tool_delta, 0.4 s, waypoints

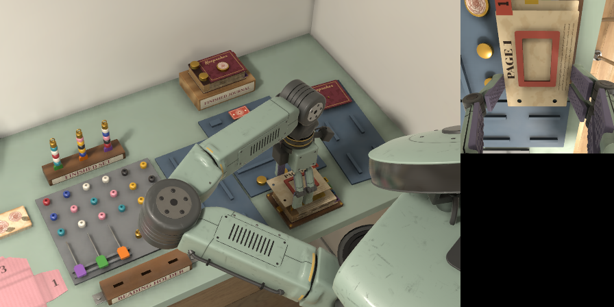R 153 1261 1053, -1 100 0, 47 0 -88, 80. Base. Camera 1328, 1 74 67, 100 -2 0

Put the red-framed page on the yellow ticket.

R514509504500500499496 B500500500
